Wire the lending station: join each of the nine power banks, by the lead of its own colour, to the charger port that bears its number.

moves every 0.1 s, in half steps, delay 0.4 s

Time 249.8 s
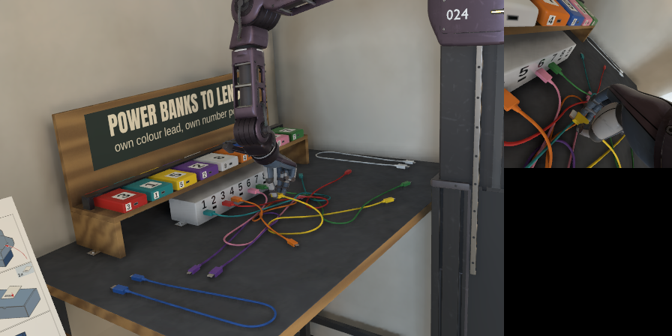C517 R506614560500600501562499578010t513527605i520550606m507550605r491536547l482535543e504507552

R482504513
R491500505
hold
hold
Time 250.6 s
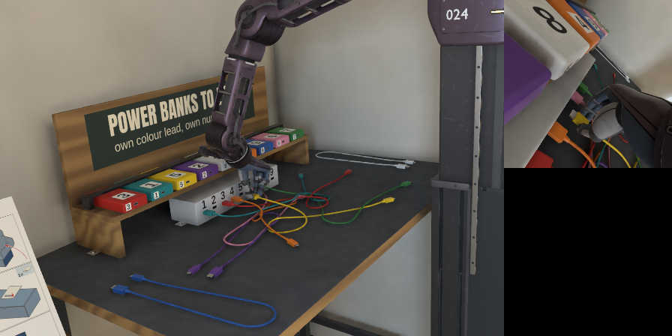C517 R493617569502600503564496577010t513527605i520550606m507550605r491536547l482535543e505513551

R487500508
R489500506
R493498505
R495496505
R495498505
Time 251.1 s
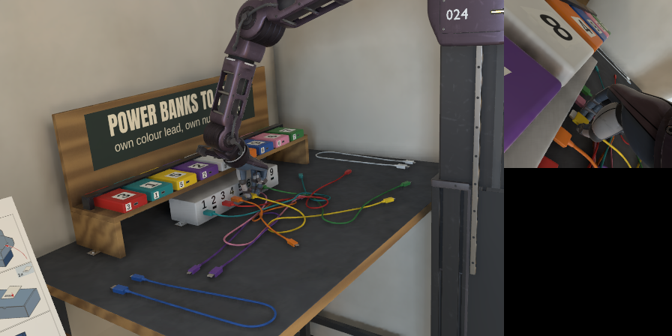C517 R491617571502600503564496577010t513527605i520550606m507550605r491536547l482535543e506514551

R494498503
hold
hold
hold
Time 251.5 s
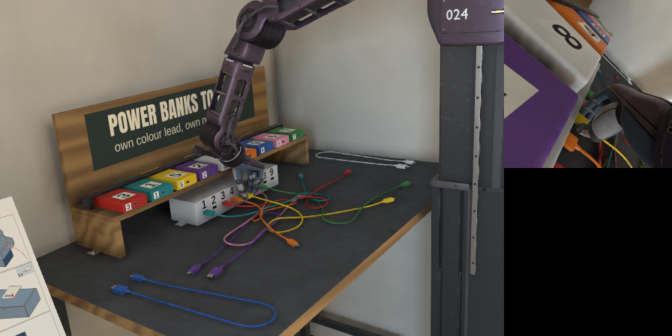C517 R489617572502600503564496577010t512527605i520550605m507550605r491536547l482535543e506515551

R496500501504498497500t506532485i497486494m498483491
R494498499507498495500t507536480i497483492m497481489
R492498499508500497500t507538479i497482492m499480489
R492498499506500497500m501481490
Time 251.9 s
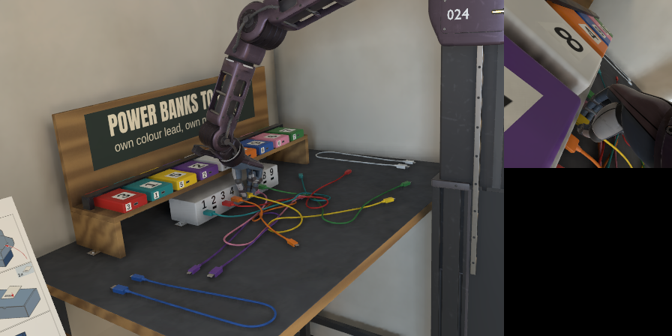C517 R489617573502600503564496577010t512527604i520550605m507550605r491536547l482535543e506516550

R490500502m499480489
R488500502502500500500
Ri498480491m498479488
R486498504
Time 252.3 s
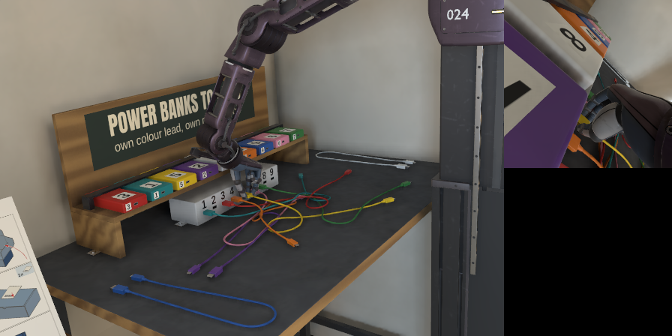C517 R488617573505600507564491577009t512528604i519550605m505550605r491536547l482535543e506518549

hold
hold
hold
R490500502504500499500
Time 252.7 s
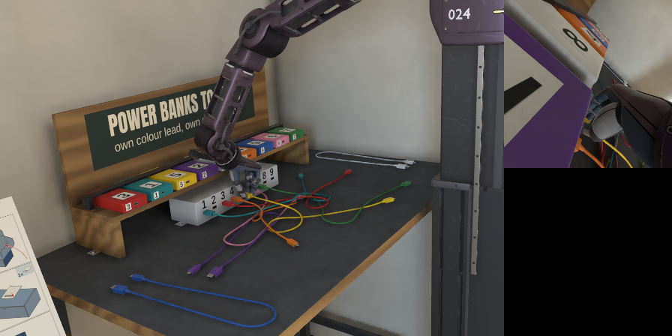C517 R488617573507599507564490577009t511528604i518551605m505550606r491536547l482535543e506520548

R488500504506500499500
R489500506499498504500
R487498508493498509500
hold
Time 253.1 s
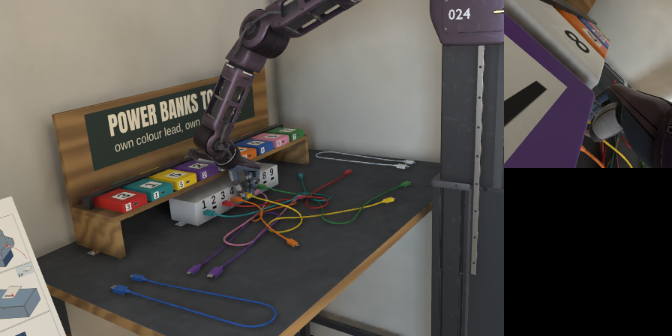C517 R488617573507599507564490576009t510528604i517551605m506550606r491536547l482535543e507521548

R486498504502500502500t510536480m498478487
hold
hold
hold
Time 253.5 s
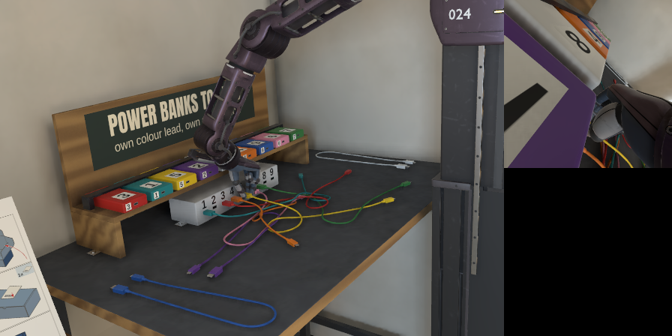C517 R487617573505600506564492577009t509528604i517551605m506551606r491536547l482535543e507519549

R492498503500498502500t510532483i500482492m499481489
R496498503t510529486i500483493m499482490
R500498500t509527488i500485494m499484491
R502498500t509526489i500487495m500485492
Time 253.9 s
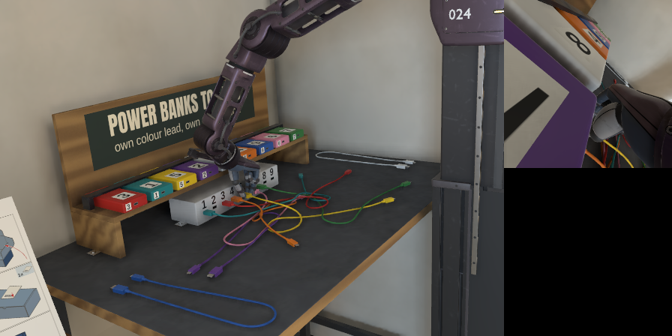C517 R487617573506600507564491576009t509528604i517551605m505551606r491536547l482535543e507520548

R502498500t508525490m500486493
Rt507524490i500488495m501487493
Ri499489496m499486493
Rt506523491i498490497m501488494
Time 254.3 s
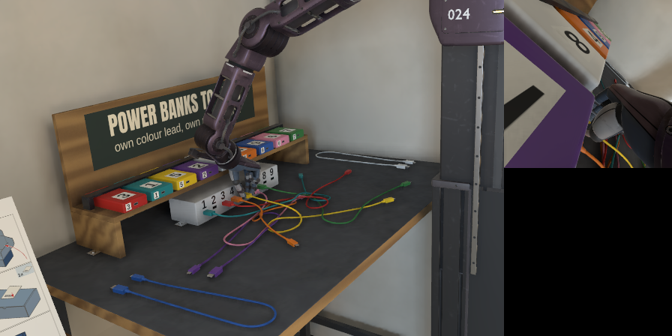C517 R488617573505600507563491577010t511528604i518551605m503550606r491536547l482535543e506519549

Rt505518494i498493498m500491496
Rt501506499i499497499m499497499
R500498500t500499500i500501500m499501500
Rt500497500i501503500m499503500
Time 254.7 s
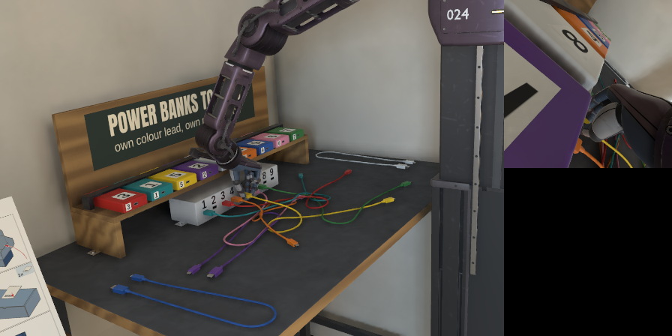C517 R488617573505600507563491577010t512527605i521550605m504550605r491536547l482535543e506518549

R504500497t501496500i501505500m499505500
Rt501495499i500506499m500506499r500499504l500499501
Rt501497500i499504500m501504500r500499503l500498505
R505494495t500499500r500498506l500499503
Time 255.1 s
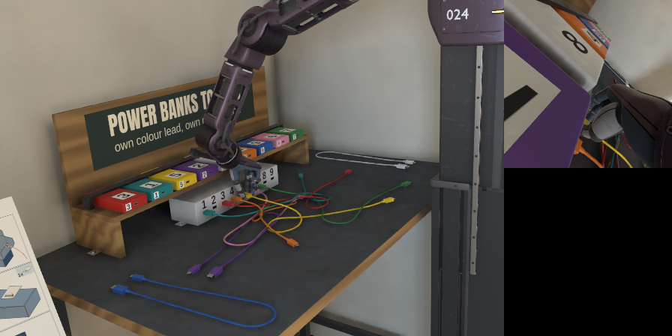C517 R488617573505600507563491577014t511525605i521552606m504552606r491536547l482535543e506518549

R505490495t500501500i499500500m501500500r500500503
R505486495m501500500r500501503l500500501
R511482492r500500502
R524476482498500500500r500500502l500500502
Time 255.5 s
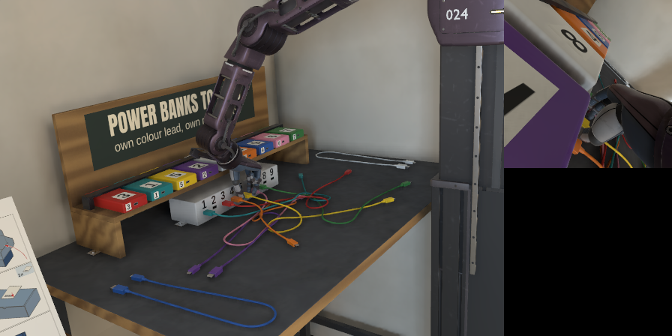C517 R488617573505600507563491577024t512521605i520557606m504557606r492535551l482533546e506517549

R538470472494500503500
R552468460493500505500r500499501
R560466454493500507500l501500501
R549472462493502505500
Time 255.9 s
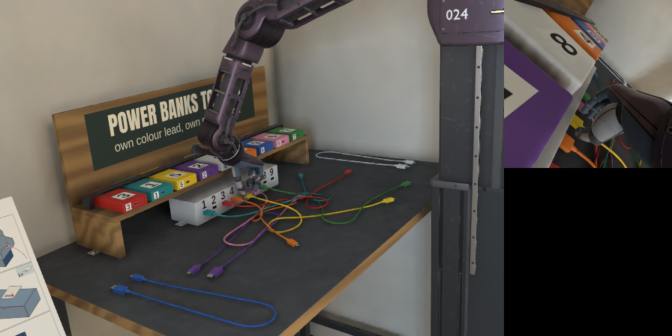C517 R491613571505600506563492577022t512522605i520557605m505557605r492535554l481533547e505512551

R533480475r500500501
R516490487498500500500l500500501
hold
hold
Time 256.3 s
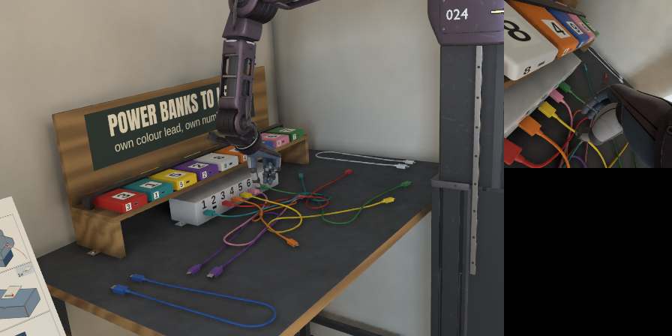C517 R501607563500600501564499577022t512522605i520557605m505557605r492534555l482533549e503499552

R489504508l500499501
R472510518500498500500
R456516531500496500500
R447522538500494500500
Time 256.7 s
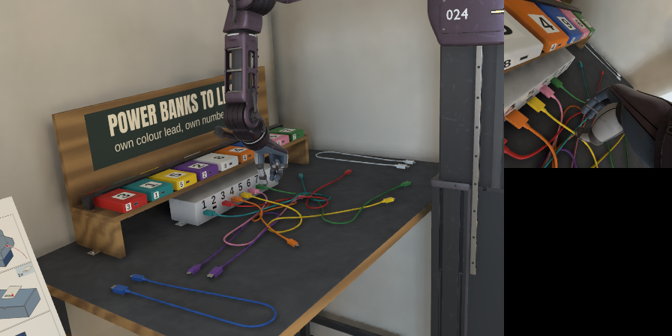C517 R503605562500600500564500577022t512522605i520557605m505557605r492534556l482533550e502498552

R453526534
R467526523
R480526513
R489524506
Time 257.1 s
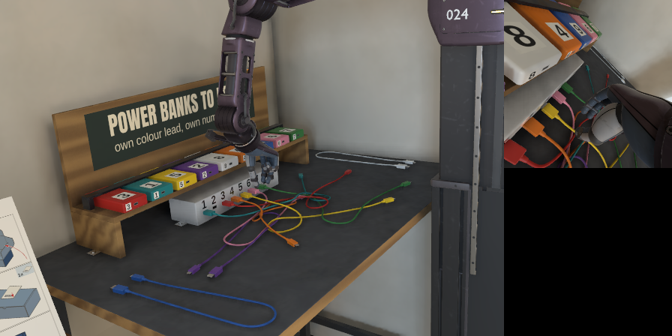C517 R495609568500600500562500579022t512522605i520557605m505557605r492534556l482533550e503503552

R496522501
R500518500
R502512498
hold
